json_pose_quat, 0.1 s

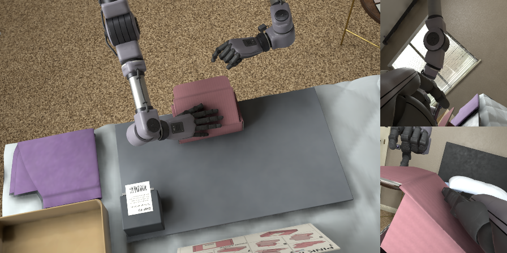R 440 -39 751, -36 37 -86, 13 93 35, 30, tips 56 104 75, 30 144 97, 5 154 102, -20 144 99, -37 90 109. L 295 96 854, 19 -69 -70, -1 71 -71, 33, tips 15 -14 124, 23 -79 125, 5 -43 74, -11 -40 66, -27 -38 60. Base. Camera 1270 -66 2216, -49 1 -87, 17 98 -9
{"right": {"position": [0.440, -0.039, 0.751], "rotation": [0.193, -0.030, -0.963, -0.187], "gripper": 0.030, "thumb": [0.056, 0.104, 0.075], "index": [0.030, 0.144, 0.097], "middle": [0.005, 0.154, 0.102], "ring": [-0.020, 0.144, 0.099], "little": [-0.037, 0.090, 0.109]}, "left": {"position": [0.295, 0.096, 0.854], "rotation": [0.088, -0.041, 0.920, -0.380], "gripper": 0.033, "thumb": [0.015, -0.014, 0.124], "index": [0.023, -0.079, 0.125], "middle": [0.005, -0.043, 0.074], "ring": [-0.011, -0.040, 0.066], "little": [-0.027, -0.038, 0.060]}, "base": [0.000, 0.000, 0.000]}

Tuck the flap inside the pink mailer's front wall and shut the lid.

{"right": {"position": [0.439, -0.039, 0.750], "rotation": [0.192, -0.030, -0.963, -0.185], "index": [0.031, 0.144, 0.097], "middle": [0.005, 0.153, 0.102], "ring": [-0.020, 0.145, 0.098], "little": [-0.038, 0.092, 0.108]}, "left": {"position": [0.268, 0.069, 0.852], "rotation": [0.013, -0.075, 0.927, -0.368], "gripper": 0.032, "middle": [0.005, -0.044, 0.075], "ring": [-0.011, -0.040, 0.067]}}
